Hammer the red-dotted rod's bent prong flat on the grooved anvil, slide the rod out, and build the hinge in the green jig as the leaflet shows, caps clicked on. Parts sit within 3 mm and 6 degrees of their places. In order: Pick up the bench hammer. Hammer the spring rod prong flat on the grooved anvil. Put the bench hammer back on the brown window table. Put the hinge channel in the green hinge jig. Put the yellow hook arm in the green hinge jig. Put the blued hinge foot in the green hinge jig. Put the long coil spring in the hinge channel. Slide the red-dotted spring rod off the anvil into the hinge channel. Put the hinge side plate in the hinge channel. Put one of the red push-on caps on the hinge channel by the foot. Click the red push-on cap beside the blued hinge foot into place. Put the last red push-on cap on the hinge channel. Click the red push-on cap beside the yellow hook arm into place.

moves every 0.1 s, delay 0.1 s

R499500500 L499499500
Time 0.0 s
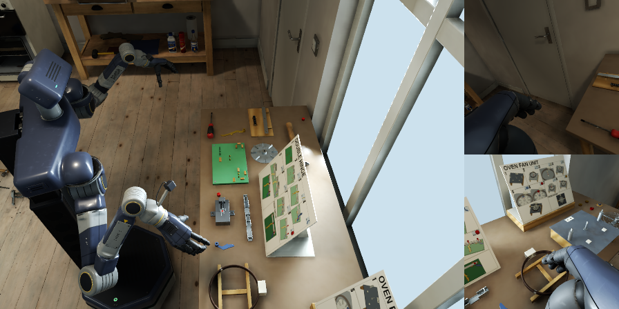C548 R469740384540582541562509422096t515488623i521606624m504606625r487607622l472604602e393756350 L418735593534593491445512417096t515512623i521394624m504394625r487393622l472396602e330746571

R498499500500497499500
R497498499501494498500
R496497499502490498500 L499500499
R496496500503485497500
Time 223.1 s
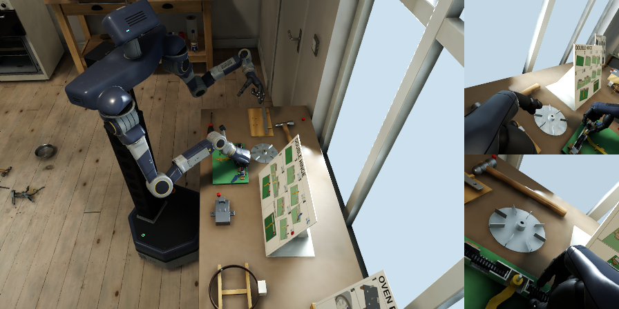C548 R509799508499599513600500506009t515530624i515564625m506543572r490541563l478540557e424764449 L519759585464557426410500544096t515512623i524394624m506394625r490460566l478461560e449763613

R499479500m500500502r500500502l500500502e510492494 L502504502506497497500t500485501i500511501
R498469498 L504506504510494495500t500488500i500511500m500512500
R496462495501501500500 L506508504513493494500t500488500i500510500m500512500
R490465485504502501500r500500501l501500501 L507510504515492494500t500486500i500511500m500512500
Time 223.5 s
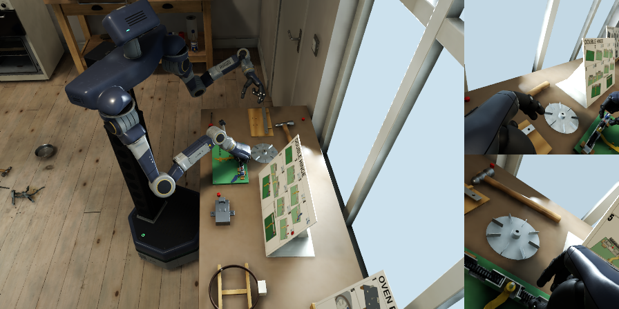C548 R509789508500599513600500505009t515530624i515564625m506543574r490541565l478540559e428762447 L522761586471567432408500539072t515495624i524408626m506408625r490460566l478461560e447763614

R483472472507503500500 L507511505515492495500t500486500i500511500m500512500
R476480463509503500500e465510488 L507510505515492495500t500489500i500511500m500512500
R473486458510504500500e457512492 L507510504516492495500t500498500i500512500m500511500
R473490456510504500500 L508511504516492495500t500498500i500505500m500505500
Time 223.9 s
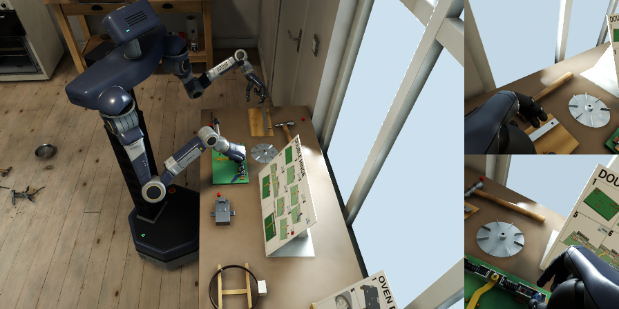C548 R501777495500597524600499501009t515530624i515564625m506543574r490541566l479540559e420763443 L526767589484583446404499527042t515480625i524422626m506424626r490460566l478461560e445764612

R473491457510504500500 L508511505516492495500t500501500m500501500
R473491457510504500500 L509511505516492496500t500495499i500502499m500502499r500500499l501500499
R472491456511504500500 L509512504516492497500t500501500i500501500m500501500r500499500l501500500
R472492456511504500500 L509512504516492498500t500496499i500503499m500503499r500500499l500500499e498502497
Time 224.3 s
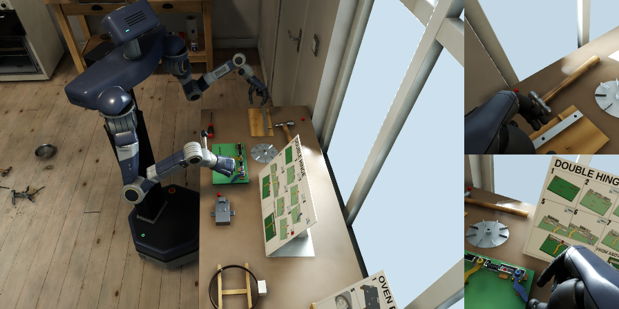C548 R490773477503592539600499494009t515530624i515564625m506543574r490541566l479540559e400769446 L531773593494594467401499515035t515478624i524427625m506428625r490460566l479461559e443766609

R473492456510503499500 L508511504516492498500t500500501i500501500m501500500r500500501l500500501e499501498
R473491456510503499500 L508512504516492498500t500497500m500501500r500501500l500499500
R472491456510504500500e486499499 L508512503516492498500t500501500m500499500r500500501
R472492456510504499500e487497495 L506515502512494499500
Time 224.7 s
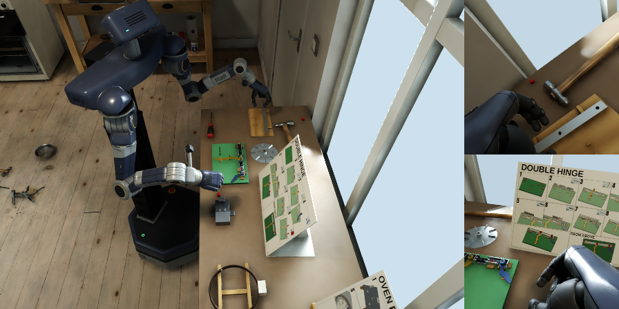C548 R479769458507584553599499488009t515530624i515564625m506543574r490541566l479540559e390772452 L535779595499600490400499502033t515477624i524429625m506429625r490460566l479461560e443767608

R472492456511504499500 L503518501507497499500
R472491456511504499500 L501514501504498500500l500501500
R473490457510504498500 L500505501501499500500
R473491457510504498500 L499500500
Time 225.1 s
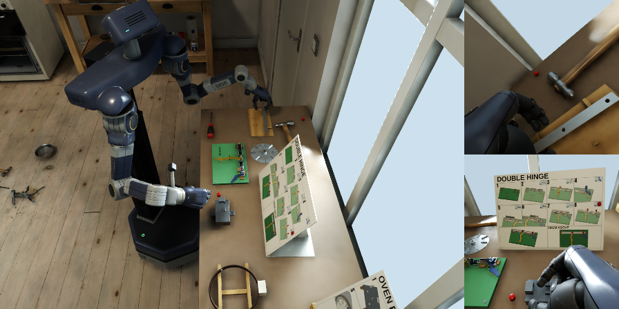C548 R468764439513575565598500481009t515530624i515564625m506543574r490541566l479540559e385770449 L537785596500600500400500497034t515478624i524429625m506428625r490460566l479461559e442769604

R473492457510504498500
R473492459510504498500e489489482
R474492461509504498500e489488481
R478493468508503498500e492490484
